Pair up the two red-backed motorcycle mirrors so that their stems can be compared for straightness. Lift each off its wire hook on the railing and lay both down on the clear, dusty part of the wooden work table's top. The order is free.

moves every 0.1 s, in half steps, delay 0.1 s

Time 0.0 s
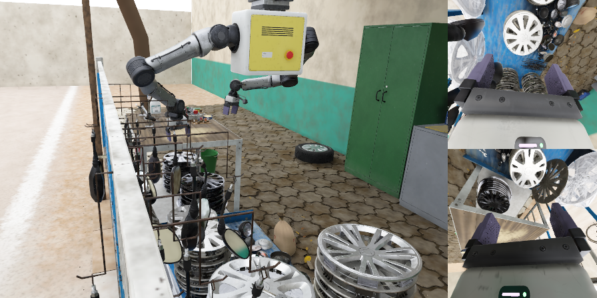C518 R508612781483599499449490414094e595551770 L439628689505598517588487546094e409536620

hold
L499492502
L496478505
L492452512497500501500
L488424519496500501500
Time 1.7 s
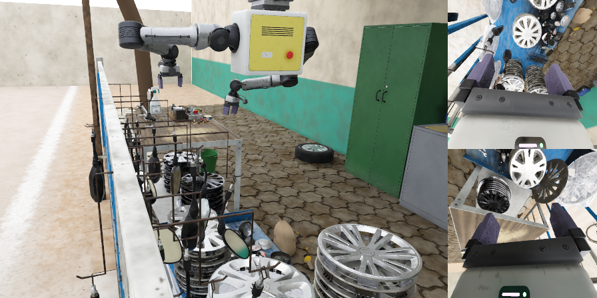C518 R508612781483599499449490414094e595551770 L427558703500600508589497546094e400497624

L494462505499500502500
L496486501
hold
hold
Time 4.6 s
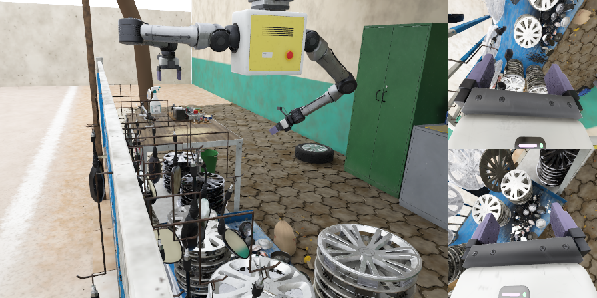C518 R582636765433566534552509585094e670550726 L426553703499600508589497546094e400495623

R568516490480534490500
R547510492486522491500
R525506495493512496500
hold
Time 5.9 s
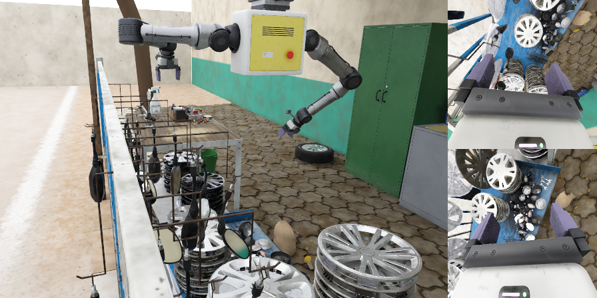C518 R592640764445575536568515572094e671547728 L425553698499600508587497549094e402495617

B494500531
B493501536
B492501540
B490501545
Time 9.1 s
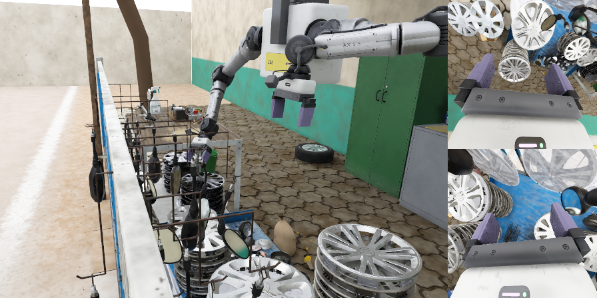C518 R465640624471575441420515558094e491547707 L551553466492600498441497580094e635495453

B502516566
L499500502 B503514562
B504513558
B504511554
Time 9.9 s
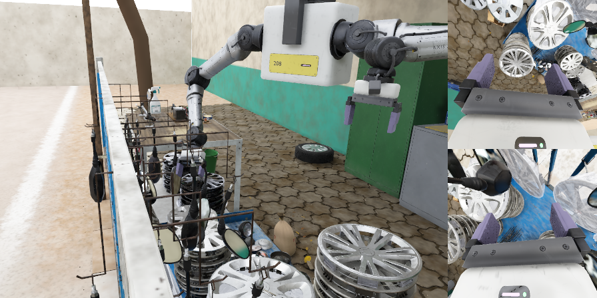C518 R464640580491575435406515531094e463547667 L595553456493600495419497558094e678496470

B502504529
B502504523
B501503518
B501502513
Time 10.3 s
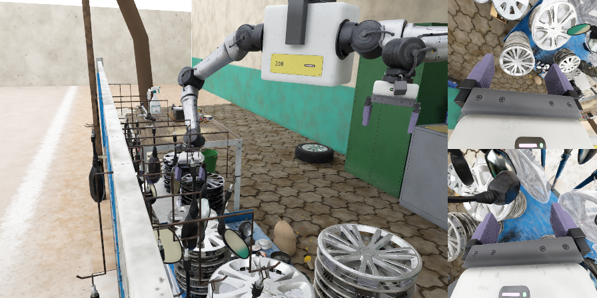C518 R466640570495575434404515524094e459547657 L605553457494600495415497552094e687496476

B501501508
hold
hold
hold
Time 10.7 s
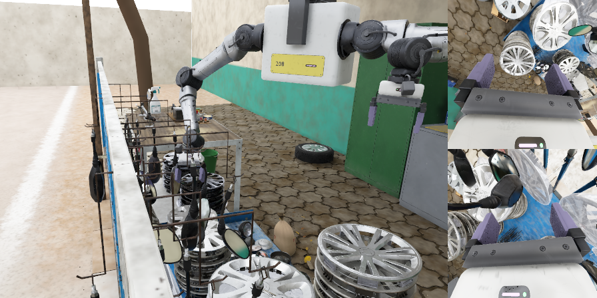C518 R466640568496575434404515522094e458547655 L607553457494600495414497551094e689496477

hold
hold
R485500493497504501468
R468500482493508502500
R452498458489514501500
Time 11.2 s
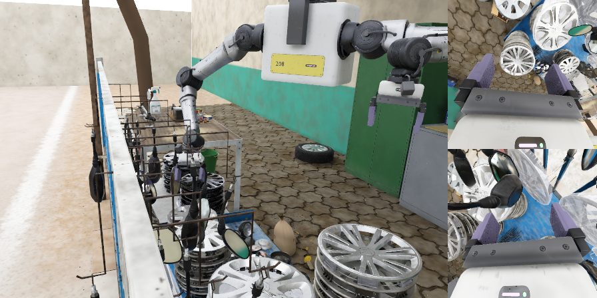C518 R464640567495574433404515524094e458548655 L607553457494600495414497551094e689496477

R446496433487520502500
R450496411485520502500
R463498403485516500500
R469502398488516498500
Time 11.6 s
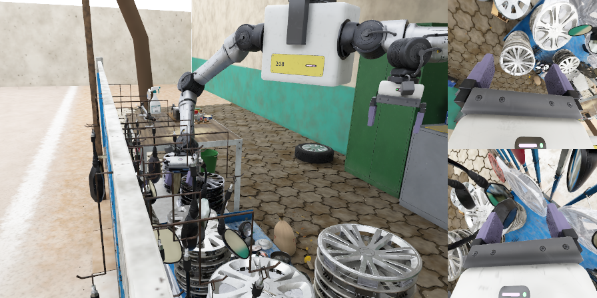C518 R454639553486568428408517534072e461557647 L607553457494600495414497551094e689496477

R470508396490516499500
R471514399490516497500
R471516405492516498500e513542418
R469516411492516498500e515538419
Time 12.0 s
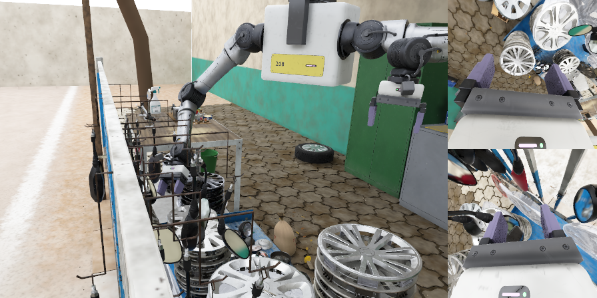C518 R448641532479562425412522543062e463566631 L607553457494600495414498551094e689496477

R469516417492516500500e520536422
R478514437494512498500e521530440
R485508460496508499500e515518459
R491504482e508508480
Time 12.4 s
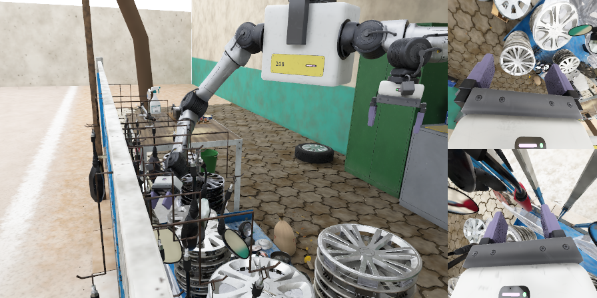C518 R443644516472559424417525550062e467572618 L607553457494600495414498551094e689496477

hold
hold
R502500501
R501502498
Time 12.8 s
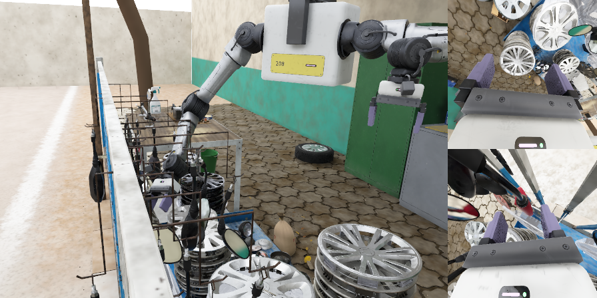C518 R442645515472559424417525551062e467573617 L607553457494600495414497551094e689496477

R498506493
R494512486
R491524470500502500500
R486536458
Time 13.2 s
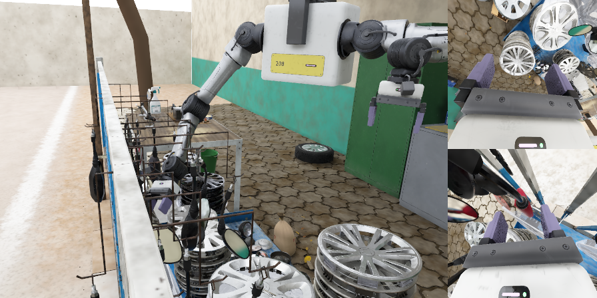C518 R441647512471559424418525551062e469574613 L607553457494600495414497551094e689496477

R485536453
R485532462
R487526473502502501500
R492520479
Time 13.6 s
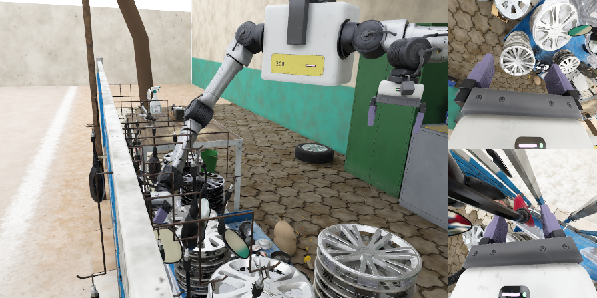C518 R438654504471559425418525551062e474577599 L607553457494600495414497551094e689496477

R495512484
R497508491
R499506496
hold
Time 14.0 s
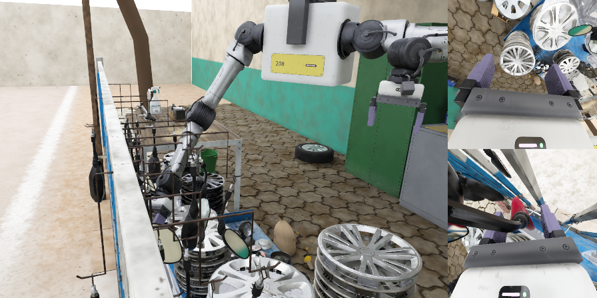C518 R437656501470559425418525552062e476577594 L607553457494600495414497551094e689496477

R500500500
R500498500500500500460
R500500500500500500460
R500500500500500500460
R500500500500500500460
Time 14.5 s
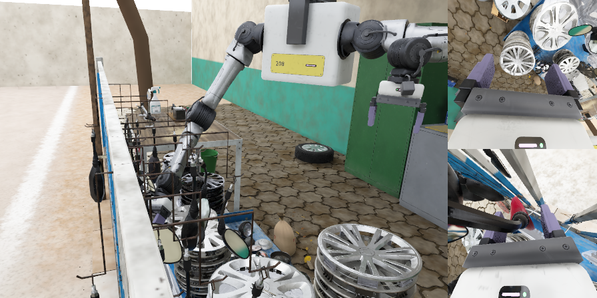C518 R437656501470559425418525552056e476577594 L607553457494600495414497551094e689496477

R500500500500500500460
R500500500500500500460
R500500500500500500467
hold
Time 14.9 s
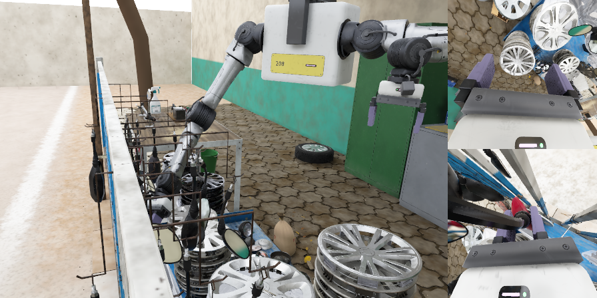C518 R437656501470559425418525552028e476577594 L607553457494600495414497551094e689496477

hold
hold
R506496502
R511492504
R521486507
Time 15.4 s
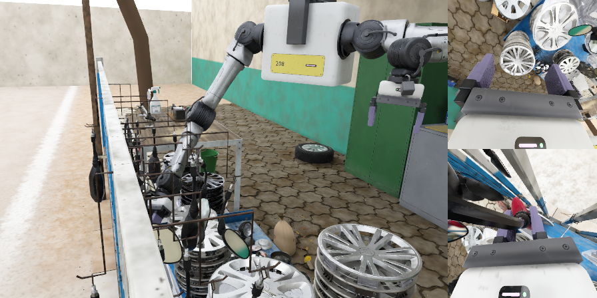C518 R438656502470560425418524552028e475577596 L607553457494600495414497551094e689496477

R526480510
R532478512
R529476515
R520470523499498497500
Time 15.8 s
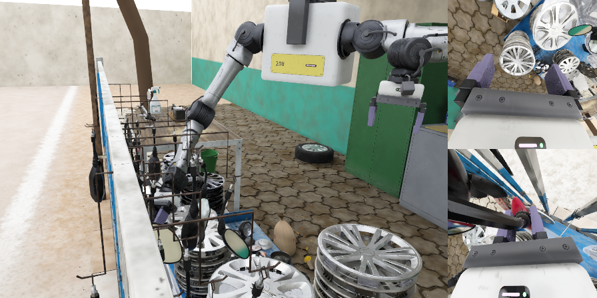C518 R444652504470560425418524552028e474578604 L607553457494600495414497551094e689496477

R507462538499496497500
R485454554501492498500
R473450567501490496500
R467448578501492496500
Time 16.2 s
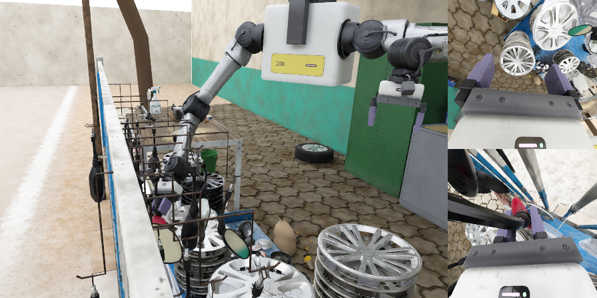C518 R443643514475561425417526549028e464570617 L607553457494600495414497551094e689496477

R478452585501492498500e452440581
R497464591502494501500
R509470593502496501500
R523478593504496501500
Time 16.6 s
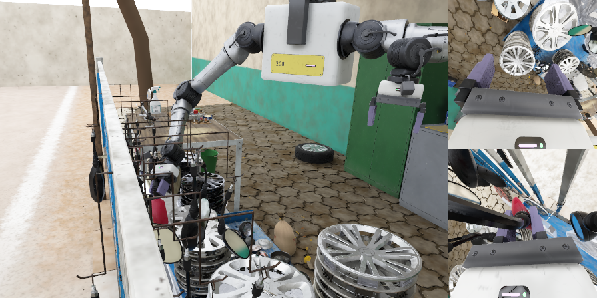C518 R441635533478562425415525546028e458560635 L607553457494600495414497551094e689496477

R532482592503498503500
R539486590503498505500
R547488592503500503500
R552484588503498503500e526470577
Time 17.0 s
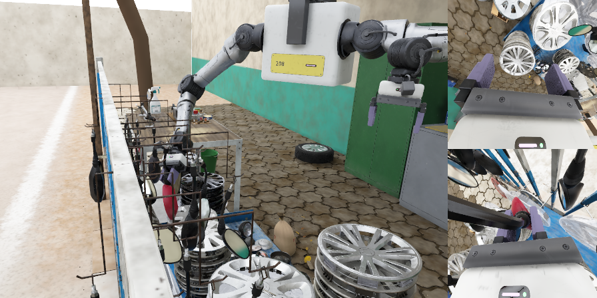C518 R449632552478564426414522545028e462554652 L607553457494600495414497551094e689496477

R555482584504498501500e524466570
R558482577504498501500e522464563
R561480573504498501500
R563478572506496500500
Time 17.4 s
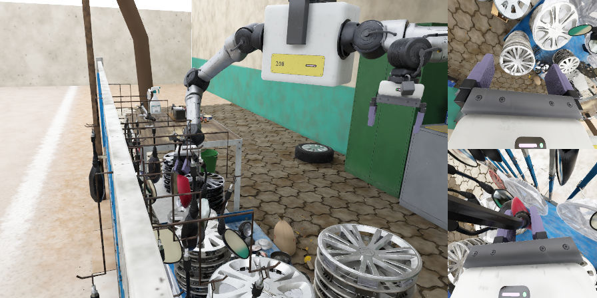C518 R461628569478566428413519545028e467547666 L607553457494600495414497551094e689496477

R566476571506496500500
R569474568506496500500
R572474564507496498500
R558478550504496499500e505464525
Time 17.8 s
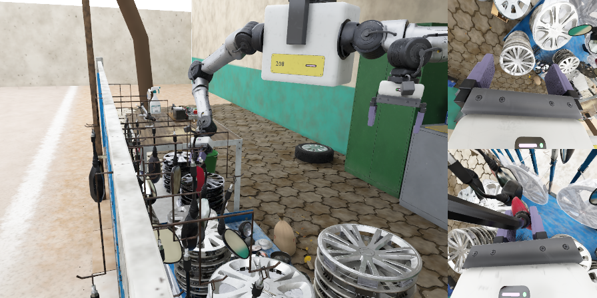C518 R475623583480570431411517543028e470537676 L607553457494600495414497551094e689496477

R539484531503496499500e500476513
R521492515
hold
hold
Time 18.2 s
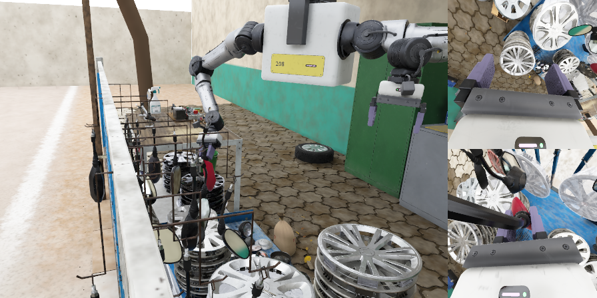C518 R481621588482571432411517542028e470534678 L607553457494600495414497551094e689496477

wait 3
B499498499
B496494499
B493489498
B490485497
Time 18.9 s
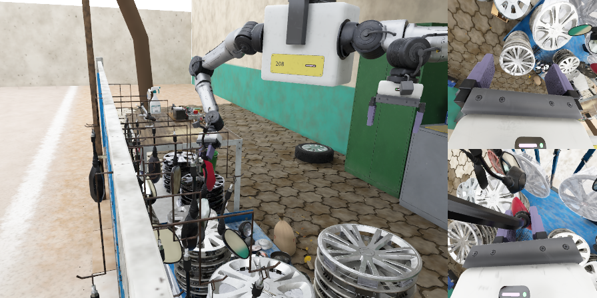C518 R480621589482571432411517542028e470534680 L606553458494600495414497551094e687496479

B488480496
B485476495
B482472494
B480468493
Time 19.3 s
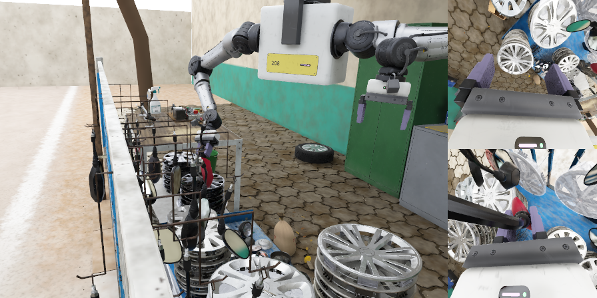C518 R476621600481571432411517543028e467534692 L601553467494600495415497552094e682496488

B478464492
B476460492
B474456491
B472452490
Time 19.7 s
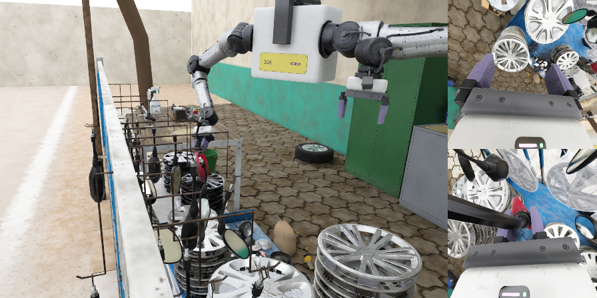C518 R471621619479571433412517545028e463534712 L592553484494600495416497554094e673496503

B470449489
B469446489
B468443489
B467440488
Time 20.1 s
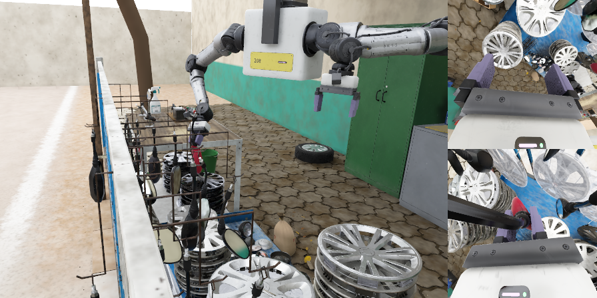C518 R462621645477571433414517548028e457534740 L579553506494600495418497557094e661496524

B466438487
B466435487
B466433487
B466432487
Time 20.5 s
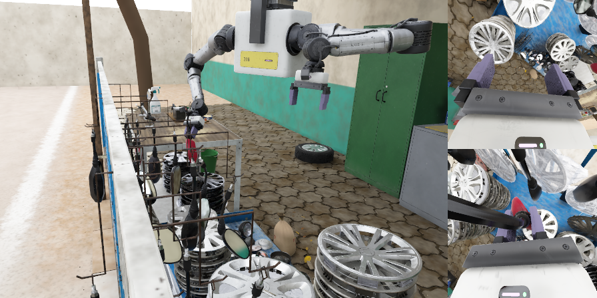C518 R452621676475571434416517551028e451534772 L564553533494600495420497560094e646496548

B466431486
B466430486
B466429486
B467428486
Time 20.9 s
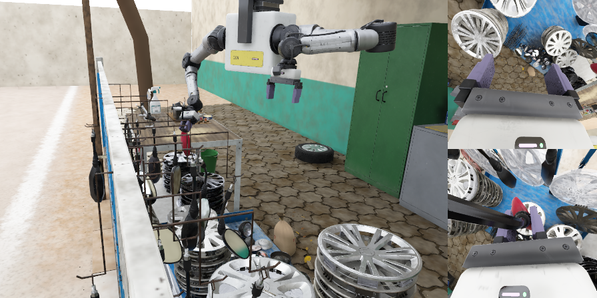C518 R442621710472571435418517554028e444534806 L548553563493600496422497563094e630496575

B469428486
B470429486
B470429487
B471430487
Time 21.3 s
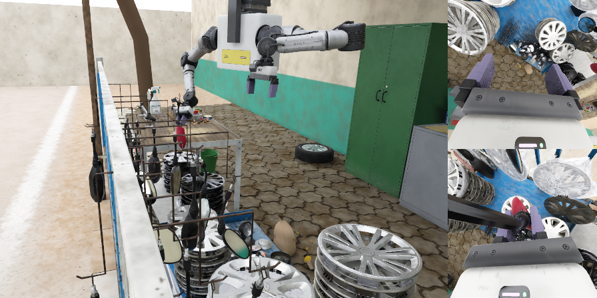C518 R431621745470571436420517558028e437534839 L532553593493600496425497566094e614496601

B473432487
B475434487
B476436488
B477439489
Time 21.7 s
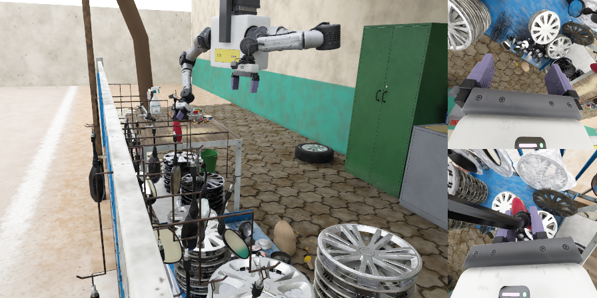C518 R422621776467571438422517560028e431534870 L516553621493600496427497569094e599496626

B479442489
B482445489
B483448490
B484451491
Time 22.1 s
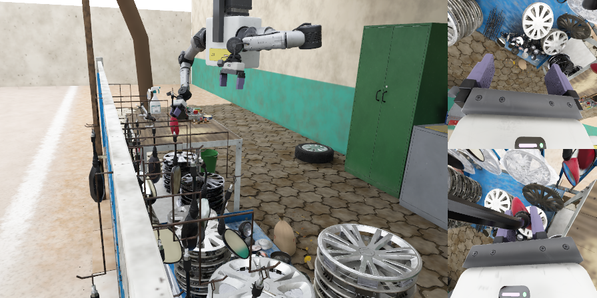C518 R414621803465571439424517563028e426534896 L503553645493600496429497571094e586496646

B485456492
B487460492
B489464493
B491468494
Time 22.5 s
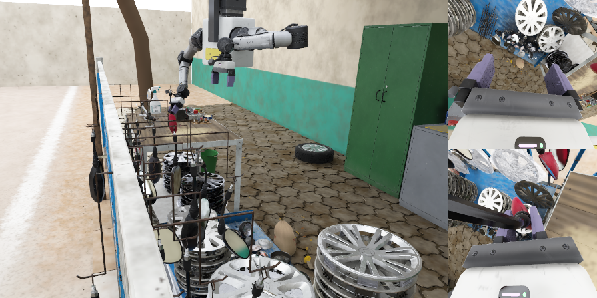C518 R409621823464571440426517565028e423534914 L494553663493600497431497572094e577496661

B492473496
B494478496
R501500498 B495484497
B496489498
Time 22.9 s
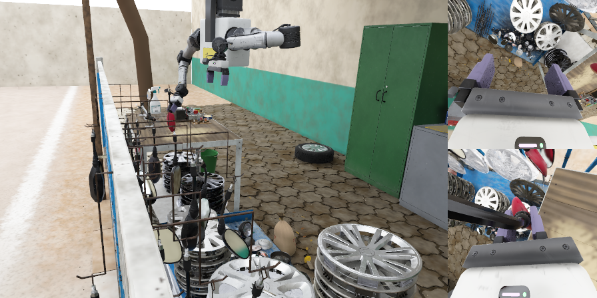C518 R405621835463571440426517566028e421534925 L488553673493600497432497573094e572496670

B498494499
hold
hold
hold
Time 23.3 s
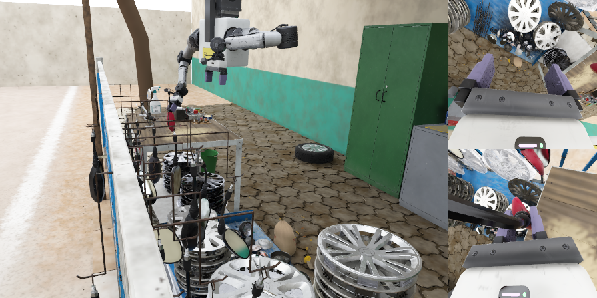C518 R404621837463571440427517566028e420534926 L487553675493600497432497574094e572496671

hold
R507500513504498495500
R515504526509498490500
R525506548516496482500
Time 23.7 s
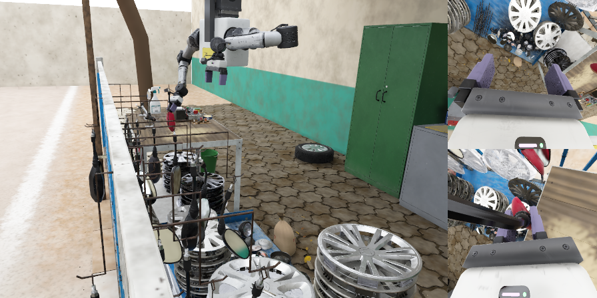C518 R405621838465573441427518566028e418532926 L487553675493600497432497574094e572496671

R535510561522494477500
R541512571525492472500
R542514574528492471500
R542514574526492470500
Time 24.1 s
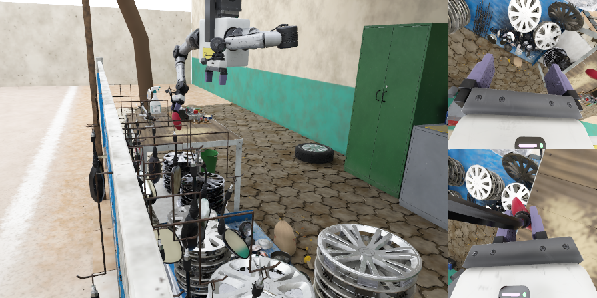C518 R413623851481586453427520565028e409521925 L487553675493600497432497574094e572496671

R541514576526492470500
R543514576526492470500
R544514574526492470500
R544516574524490470500
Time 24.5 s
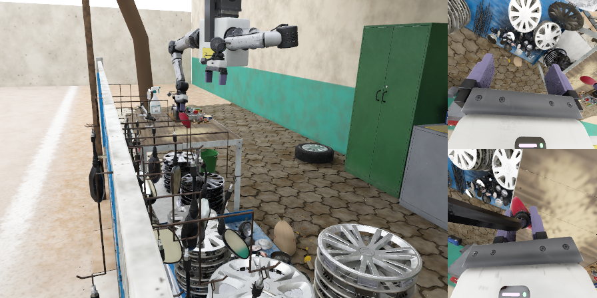C518 R421627867502595470428522565028e403515923 L487553675493600497432497574094e572496671

R546518575524490470500
R545522577524490470500
R548524576523490467500
R546526575521490467500
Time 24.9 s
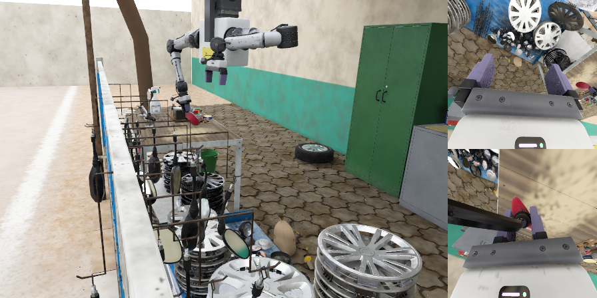C518 R431631882524596487428527564028e402515923 L487553675493600497432497574094e572496671

R546528575519490466500
R550536574517488466500
R550546574515488465500
R547562569513488466500
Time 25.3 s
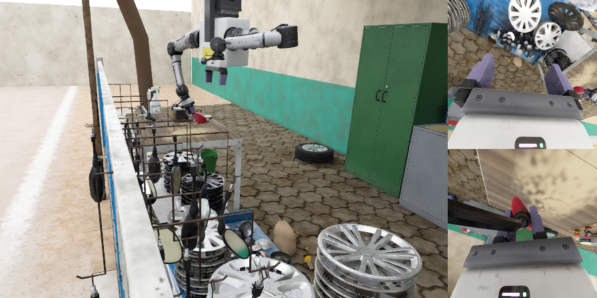C518 R440638898547588502431535563028e405522923 L487553675493600497432497574094e572496671

R541574563512490468500
R534580551510490474500
R524578537508492482500
R516566524505494489500
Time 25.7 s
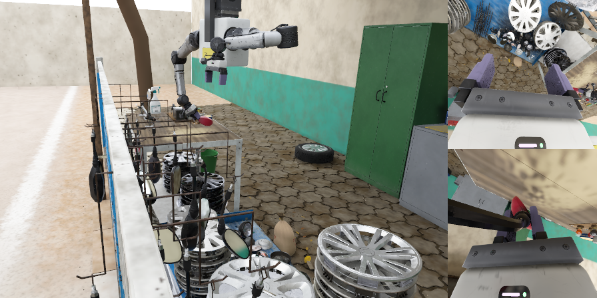C518 R448653910563576512434545561028e413540920 L487553675493600497432497574094e572496671

R510554516502498492500
R503542509501498496500
R502534507
R501530503503498499500
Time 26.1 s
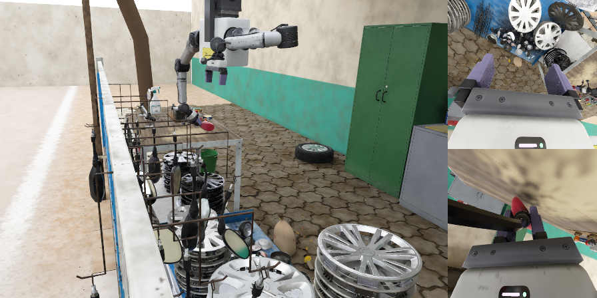C518 R450664913566573514435547560028e418550916 L487553675493600497432497574094e572496671

R501530503
R499530502
R499532502500500500500
R500526500
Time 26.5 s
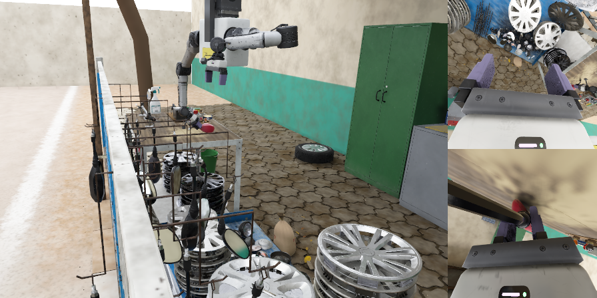C518 R451670913568572515436547560028e421556912 L487553675493600497432497574094e572496671

R500520500501500503520
hold
hold
hold
